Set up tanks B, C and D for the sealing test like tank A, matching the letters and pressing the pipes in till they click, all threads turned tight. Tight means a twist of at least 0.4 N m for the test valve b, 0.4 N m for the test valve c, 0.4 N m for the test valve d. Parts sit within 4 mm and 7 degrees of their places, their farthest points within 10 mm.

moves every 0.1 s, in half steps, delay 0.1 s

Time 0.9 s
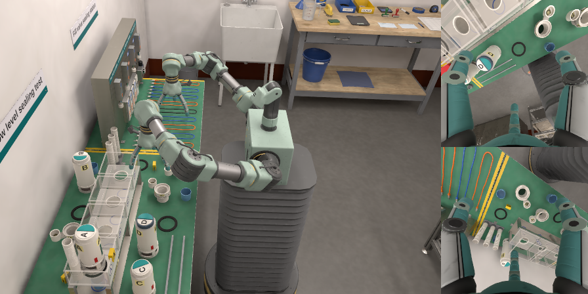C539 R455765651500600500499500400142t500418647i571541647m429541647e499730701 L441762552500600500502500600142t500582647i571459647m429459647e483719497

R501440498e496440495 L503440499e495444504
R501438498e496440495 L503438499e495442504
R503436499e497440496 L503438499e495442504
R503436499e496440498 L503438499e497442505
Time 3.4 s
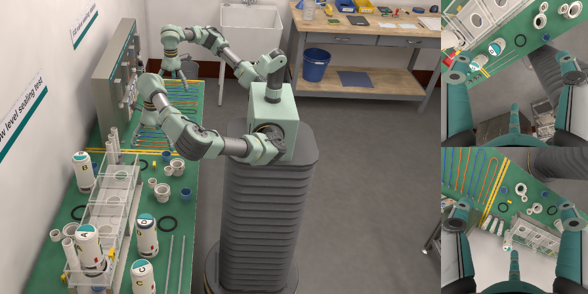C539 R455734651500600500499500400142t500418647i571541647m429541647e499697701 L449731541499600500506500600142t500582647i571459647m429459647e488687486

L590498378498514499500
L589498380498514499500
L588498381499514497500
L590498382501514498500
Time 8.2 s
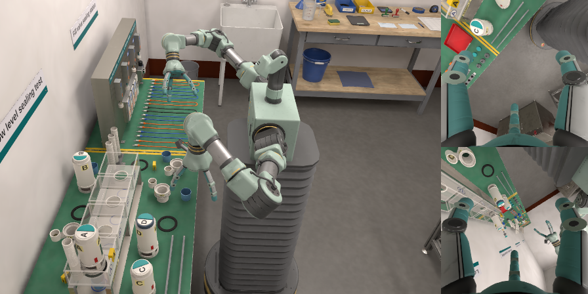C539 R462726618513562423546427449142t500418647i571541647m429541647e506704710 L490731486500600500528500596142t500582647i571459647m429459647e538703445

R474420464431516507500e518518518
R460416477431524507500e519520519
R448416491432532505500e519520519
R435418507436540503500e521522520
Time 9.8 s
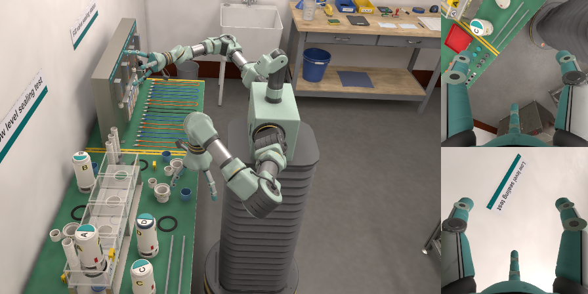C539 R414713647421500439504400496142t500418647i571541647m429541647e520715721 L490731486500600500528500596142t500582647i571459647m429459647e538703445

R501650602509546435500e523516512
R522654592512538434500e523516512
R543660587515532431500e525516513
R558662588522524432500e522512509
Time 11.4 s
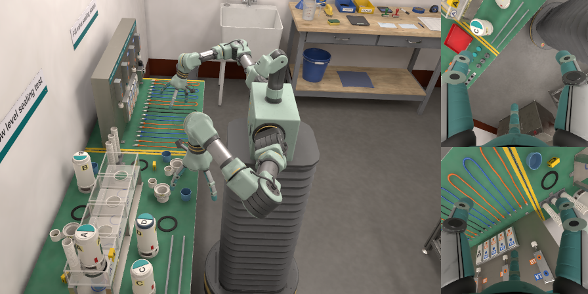C539 R452788704469595496416471455142t500418647i571541647m429541647e536724728 L490731486500600500528500596142t500582647i571459647m429459647e538703445

R576526535510480467500
R569520531508480471500
R561516525506482471500
R554512521504484475500
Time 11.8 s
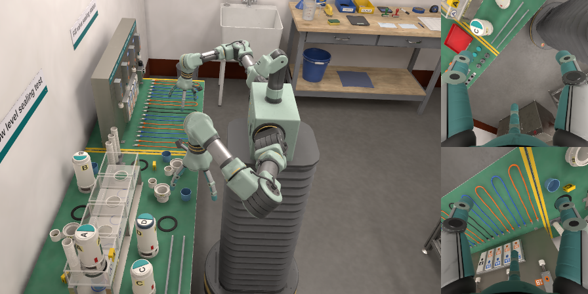C539 R463793709487599499418488445142t500418647i571541647m429541647e539725728 L490731486500600500528500596142t500582647i571459647m429459647e538703445

R545508517504486479500
R537506515501490485500
R528504510501492489500
R520502506
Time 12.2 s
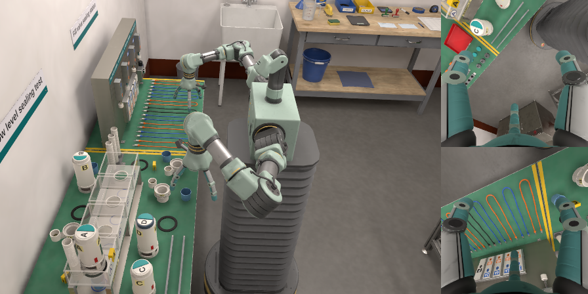C539 R470795712497600500421498439142t500418647i571541647m429541647e540725729 L490731486500600500528500596142t500582647i571459647m429459647e538703445

R512500504500496496500
R506498501501498498500
hold
hold
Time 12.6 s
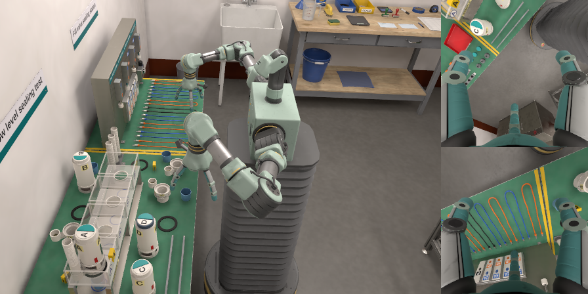C539 R472795713500600500422500437142t500418647i571541647m429541647e540726729 L490731486500600500528500596142t500582647i571459647m429459647e538703445

hold
hold
R503496499
R505494498
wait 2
R503496499
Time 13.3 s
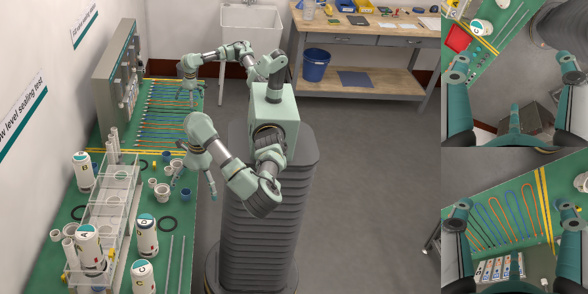C539 R472795713500600500422500437142t500418647i571541647m429541647e541726729 L490731486500600500528500596142t500582647i571459647m429459647e538703445

hold
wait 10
B500500501
B501501508
B504503520
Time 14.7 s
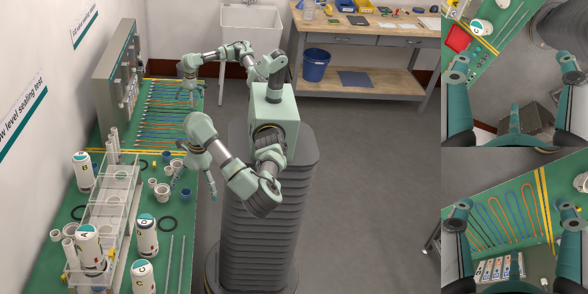C539 R472795713500600500422500437142t500418647i571541647m429541647e541726729 L490731486500600500528500596142t500582647i571459647m429459647e538703445

B506505533
B508507545
B509509556
B511511565
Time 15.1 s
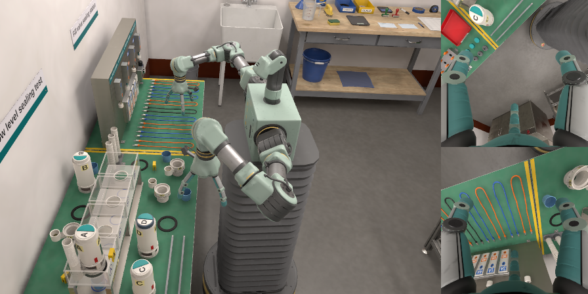C539 R457795700500600500429500429142t500418647i571541647m429541647e526726724 L498731477500600500518501598142t500582647i571459647m429459647e547703441

B512512572
B513512577
B513513581
B514513582
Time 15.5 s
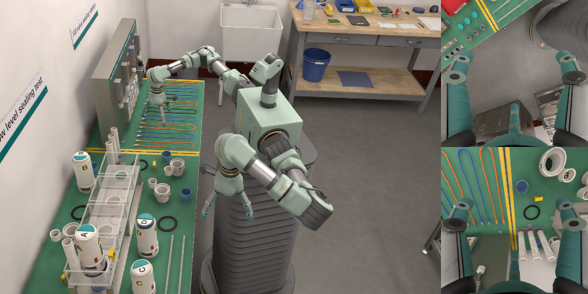C539 R431795670500600500446500416142t500418647i571541647m429541647e495726709 L517731460500600500497500600142t500582647i571459647m429459647e572703435

B514513581
B513512577
B512512572
B511510565
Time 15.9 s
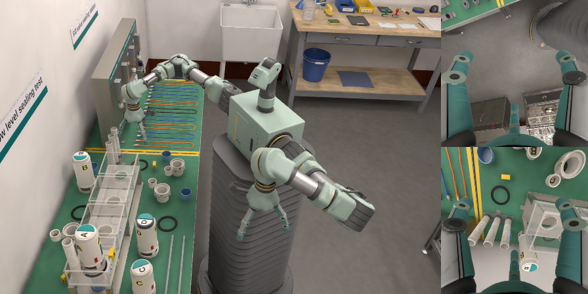C539 R409795631500600500466500406142t500418647i571541647m429541647e463726683 L541731446500600500474500597142t500582647i571459647m429459647e600703435

B509509556
B507507544
L503496504500500500500 B505505532
B503503520
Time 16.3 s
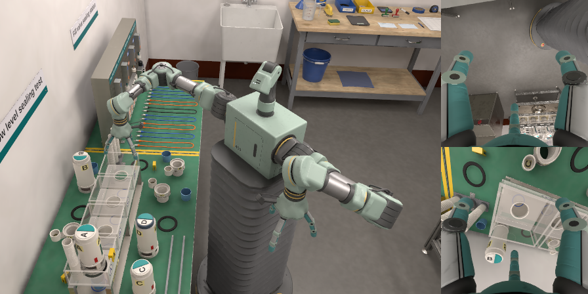C539 R401795602500600500481500402142t500418647i571541647m429541647e442726658 L560731439500600500459500591142t500582647i571459647m429459647e623703439

hold
hold
hold
hold
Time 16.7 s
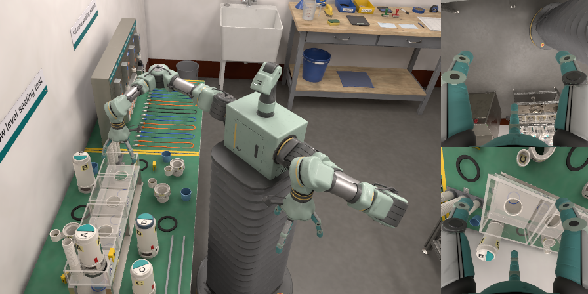C539 R400795599500600500483500402142t500418647i571541647m429541647e441726656 L562731439500600500458500591142t500582647i571459647m429459647e625703440

hold
hold
hold
L504498502
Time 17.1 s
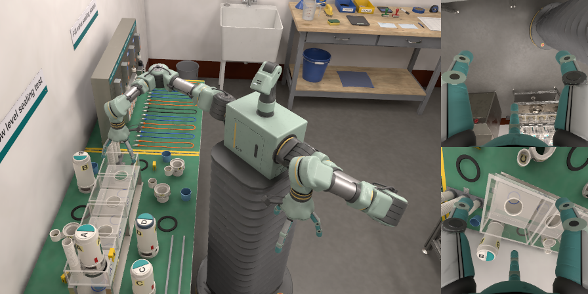C539 R400795599500600500483500402142t500418647i571541647m429541647e441726656 L561731439500600500458500591142t500582647i571459647m429459647e625703440

hold
hold
hold
hold
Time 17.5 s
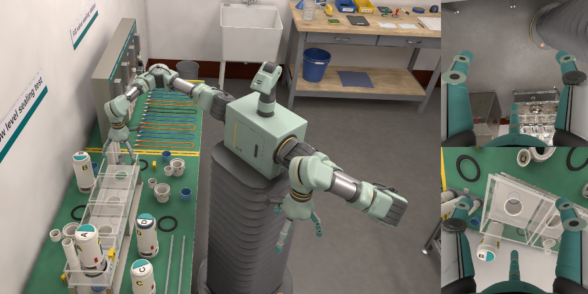C539 R400795599500600500483500402142t500418647i571541647m429541647e441726656 L561731440500600500458500591142t500582647i571459647m429459647e625703440

Rt500502500i499499500m501499500
Rt500510500i492495500m509495500
Rt500512500i490494500m510494500
Rt500511500i491495500m509495500
Rt500507499i491495499m509495499
Rt500506500i491495500m509495500
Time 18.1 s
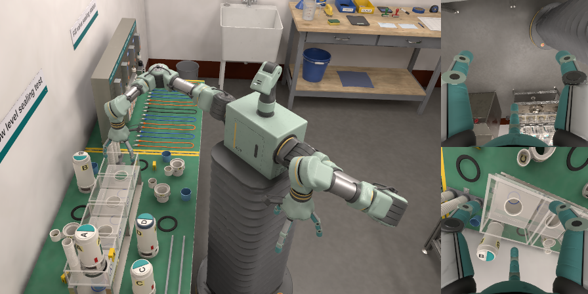C539 R400795599500600500483500402124t500430647i561535647m439535647e441726656 L561731440500600500458500591142t500582647i571459647m429459647e625703440

Rt500505500i491495500m509495500
Rt500506500i496498500m504498500
Rt500507500i496498500m504498500
Rt500503501i490494500m510494500
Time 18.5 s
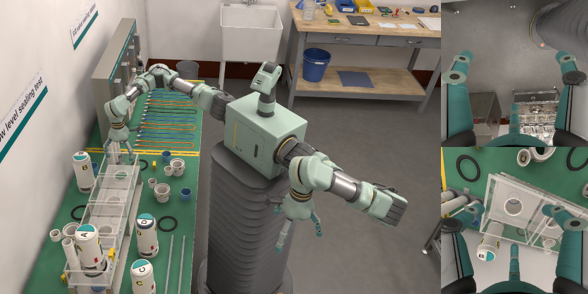C539 R400795599500600500483500402105t500437647i551530647m449530647e441726656 L561731440500600500458500591142t500582647i571459647m429459647e625703440

Rt500496500i499500500m501500500
Rt500502500i501500500m499500500
Rt500509500i488493499m512493499
R508502520501504498500t500526498i468482493m532481493
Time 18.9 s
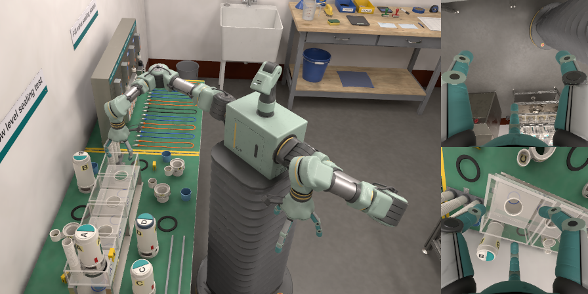C539 R400795599500600500483500402098t500440647i548528647m452528647e441726656 L561731440500600500458500591142t500582647i571459647m429459647e625703440

R516508547502508496500t500503500i498499500m502499500
R529516583501516494500t500504499i502501499m498501499
R540524613502522492500t500505494i502501491m498501491
R545540627502526492500t500512492i492495487m508495487
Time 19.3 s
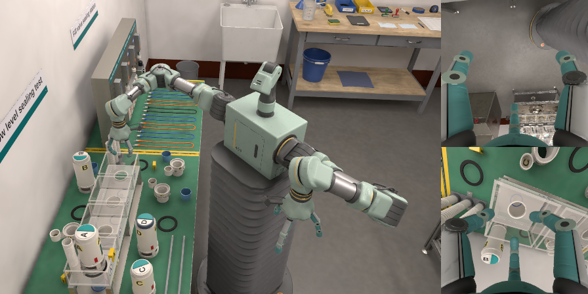C539 R402796604501600501479501402071t500451647i536521646m464520646e444727660 L561731439500600500458500591142t500582647i571459647m429459647e625703440

R546560629502524492500t500511490i490494489m509495489
R542582619502522492500t500512491i491495495m509495495
R538602605502520492500i492495498m508496498
R533616593502518492500t500506496i495497499m505497499
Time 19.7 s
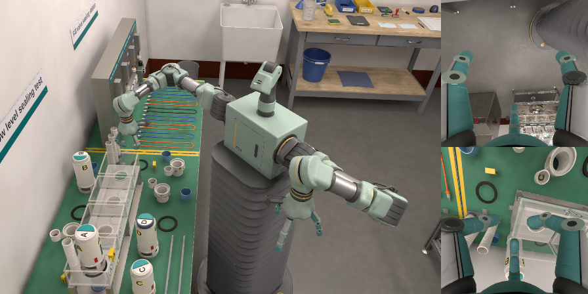C539 R408804624506600501467503406046t500467636i526515633m474515633e455732671 L562731440500600500458500591142t500582647i571459647m429459647e625703440

R530624585501516494500t500504499i497498500m503498500
R527630579501516494500t500504500i498499499m502499499
R527632575502514496500t500508496i482490488m518490488
R526634572502514496500t500503499i497498499m503498499
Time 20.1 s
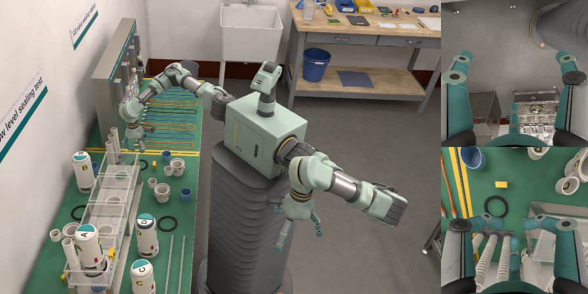C539 R413823637510599500458505409033t500474633i520512633m479512633e458733673 L561731440500600500458500591142t500582647i571459647m429459647e625703440

R525634569502512496500t500501500i503502502m497502502
R521620563499512497500
R516598551t500499501e453520456
R510568537500506500500e473524470 Le498500499
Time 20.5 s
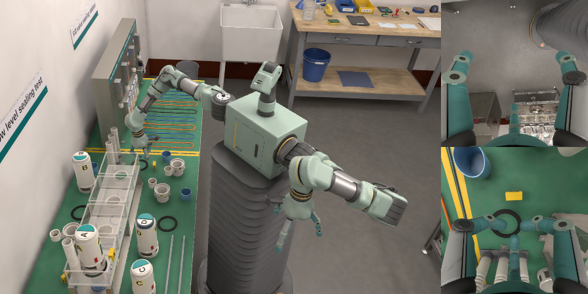C539 R416844647514599500452507412026t500477632i518510632m482510632e452734668 L561731440500600500458500591142t500582647i571459647m429459647e625703440

R509542522
R507522513500504500500
hold
hold
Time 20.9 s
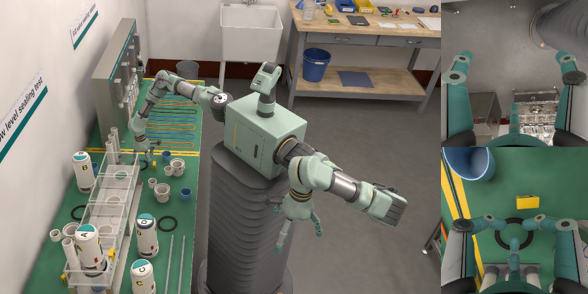C539 R418853652514599500450507414030t500477632i520511632m480512632e448737664 L561731440500600500458500591142t500582647i571459647m429459647e625703440

hold
hold
hold
hold
R501516498
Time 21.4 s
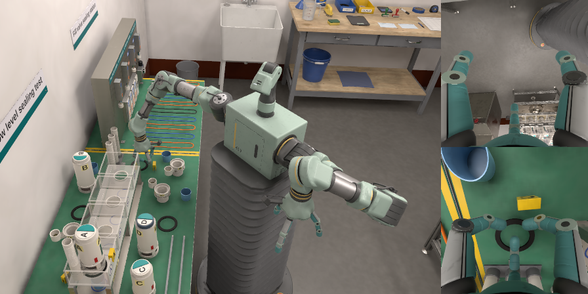C539 R418854652514599499449507414030t500477632i520511632m480512632e448737664 L561731440500600500458500591142t500582647i571459647m429459647e625703440

R501532498502498501500
R501544498
R503544499
R503532499500500500500
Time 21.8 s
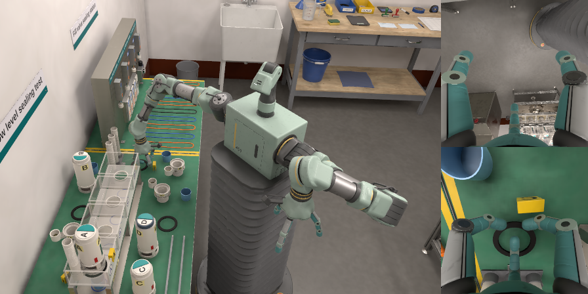C539 R417858652514599500450507414030t500477632i520511632m480512632e446739661 L561731440500600500458500591142t500582647i571459647m429459647e625703440

R503522499
R502510501
hold
hold
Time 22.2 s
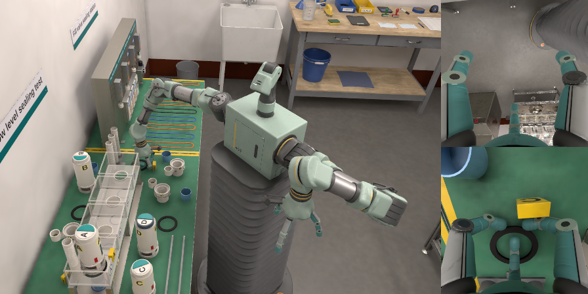C539 R417862652514599500450507414029t500477632i520511632m481511632e444743658 L561731440500600500458500591142t500582647i571459647m429459647e625703440

Rt500505500i497498500m502498501
Rt500506500i496498500m503498501
Ri496498500m503498501
Rt500504500i496498500m503498500
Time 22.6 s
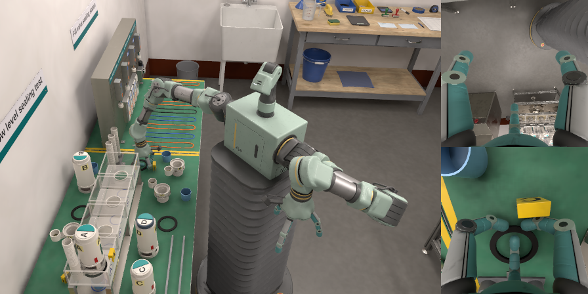C539 R417862652514599500450507414023t500481632i517510632m483510632e444743658 L561731440500600500458500591142t500582647i571459647m429459647e625703440

Rt500503500i496498500m504498500
Rt500503500i496497500
Rt500504500i496497500m503498501
Rt500504500i496497500m503498501
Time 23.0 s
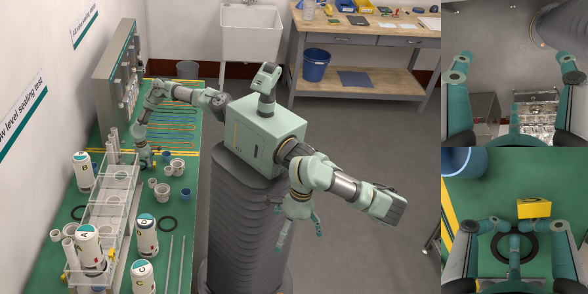C539 R417862652514599500450507414014t500485632i513507632m486508632e444743658 L561731440500600500458500591142t500582647i571459647m429459647e625703440

Rt500499500i496498500m499500501
Rt500501499i498499498m502499499
Rt500503497i496498496m504497497
Rt500503498m504498497
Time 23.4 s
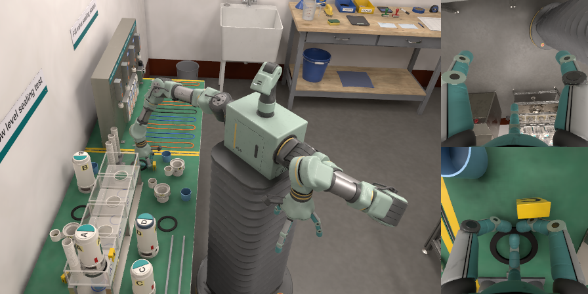C539 R417862652514599500450507414012t500486632i511506633m486508632e444743658 L561731440500600500458500591142t500582647i571459647m429459647e625703440

hold
hold
R502490501i496500498
R502480501
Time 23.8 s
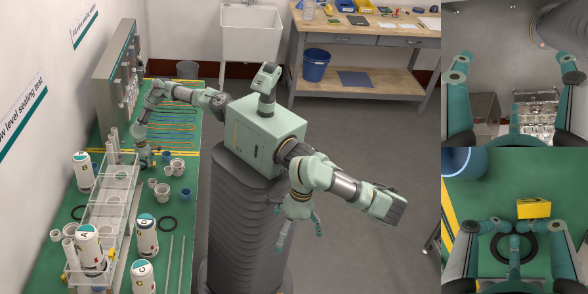C539 R418862652514599500450507414012t500487632i511505632m486508632e444743658 L561731440500600500458500591142t500582647i571459647m429459647e625703440

R502460501
R501436498
R498404486
R495380470m505497497
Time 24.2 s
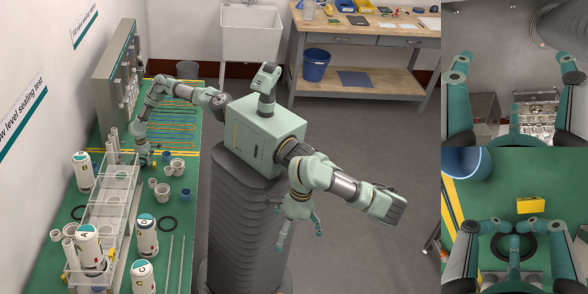C539 R417856652514599500450507414011t500487632i511505632m486508632e446740661 L561731440500600500458500591142t500582647i571459647m429459647e625703440

R492362460500500500500
R490354454i497500499e548458547
R488350453501500498500
R487348451
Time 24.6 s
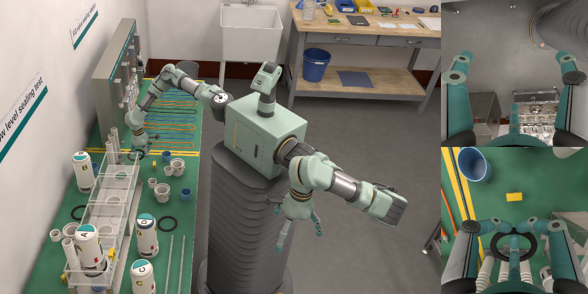C539 R416833645514599500450507414011t500487632i511505632m486508632e456731671 L561731440500600500458500591142t500582647i571459647m429459647e625703440

R486350448499500497500
R486354443499500497500
R484362431500500496500
R481374416
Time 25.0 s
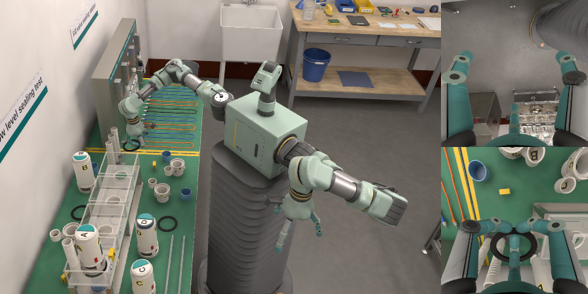C539 R414814638515599500450507414011t500487632i511505632m486508632e459728674 L561731440500600500458500591142t500582647i571459647m429459647e625703440

R474402394500500496500
R469434373500500496500
R464468360499500493500
R464496355
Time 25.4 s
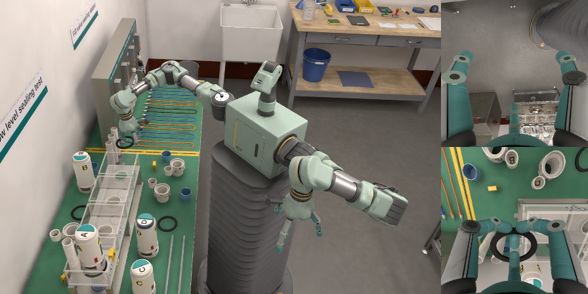C539 R410799622517599500450509414011t500487632i511505632m486508632e453728669 L562731440500600500458500591142t500582647i571459647m429459647e625703440

R468530366
R473562387500500496500
R485592425
R496608460
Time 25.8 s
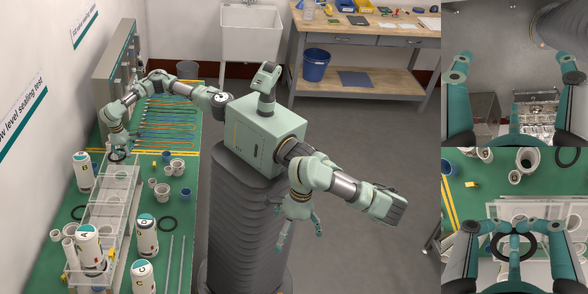C539 R405804602520598500450511414011t500487632i511505632m486508632e440732655 L561731439500600500458500591142t500582647i571459647m429459647e625703440

R501600485i497501499m506497496
R504580497
R504552502
R504532502
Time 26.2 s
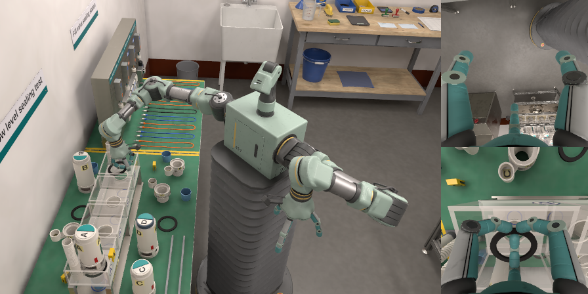C539 R404819598521598500450511414011t500487632i511505632m486508632e436738648 L561731440500600500458500591142t500582647i571459647m429459647e625703440

hold
R502506501
hold
hold
